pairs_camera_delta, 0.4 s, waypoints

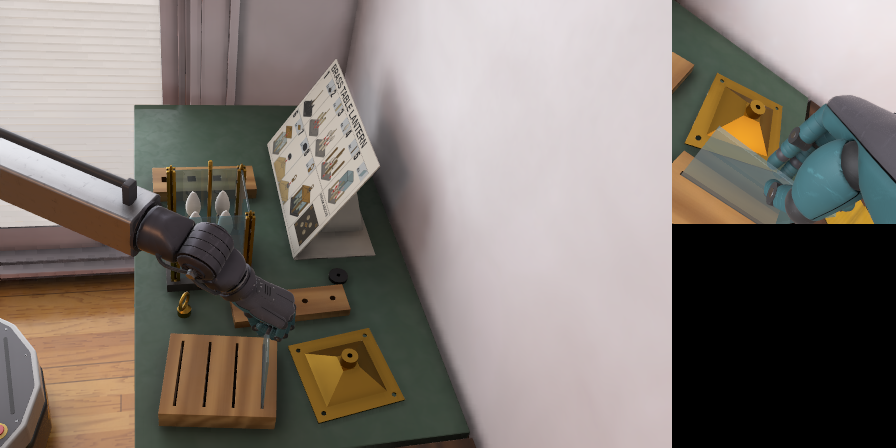R -118 185 1183, -15 73 67, 99 7 14, 7, tips 15 36 122, 24 58 122, 6 57 123, -9 31 79, -18 32 70. Base. Camera 1906, 15 -73 -67

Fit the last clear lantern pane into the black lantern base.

position x=+0 y=+2 z=+2 rotation rx=+0.0 ry=+0.0 rz=+0.0 grip=-7 thumb thumb_x=+0 thumb_y=+1 thumb_z=-1 index index_x=+0 index_y=-5 index_z=-1 middle middle_x=+0 middle_y=-4 middle_z=-1 ring ring_x=+0 ring_y=+0 ring_z=-1 little little_x=+0 little_y=+0 little_z=+1 | base forward=+0 left=+0 turn_left=+0.0
